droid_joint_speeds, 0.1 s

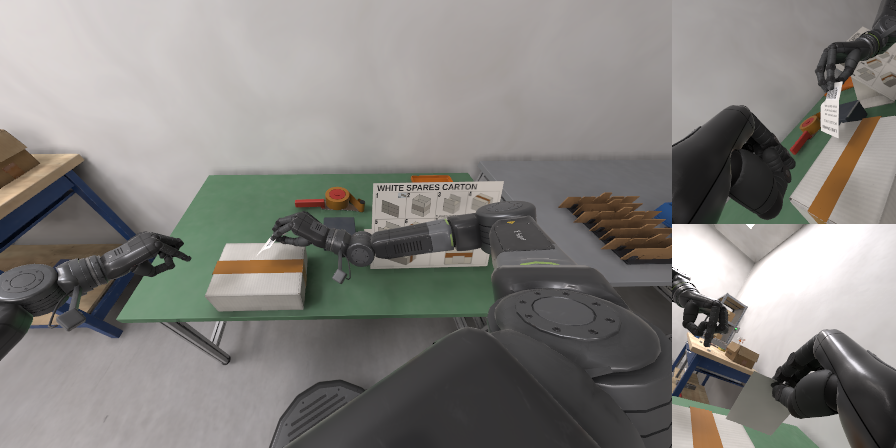R joints 53 56 -89 109 82 30 -15, 470 -80 239, 54 68 -49, 41 30 86, 0, tips 15 44 123, 22 52 126, 3 53 125, -11 45 120, -27 49 109. L joints 52 51 -60 86 135 -44 -73, 511 139 239, 17 -56 -81, -28 76 -59, 0, tips 21 -44 80, 17 -47 124, 6 -44 74, -10 -40 66, -22 -39 59. Torso joints 379. Base. Head -28 46. Camera 63 -37 692, 61 -32 -73, -47 -88 0

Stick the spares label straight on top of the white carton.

[0.48, -0.37, -0.52, -0.44, -1.05, 0.25, 1.28, 1.00, 0.000, 0.000, 0.000, 0.000, 0.000, 0.000, 0.000, 0.000, 0.000, 0.000, 0.000, 0.000, 0.000, 0.000, 0.000, -0.07, -0.49, -0.05, -0.72, 0.20, -0.50, -0.78, 1.00, 0.000, 0.000, 0.000, 0.000, 0.000, 0.000, 0.000, 0.000, 0.000, 0.000, 0.000, 0.000, 0.000, 0.000, 0.000, 0.008, 0.000, 0.000, 0.00, 0.00, 0.00]
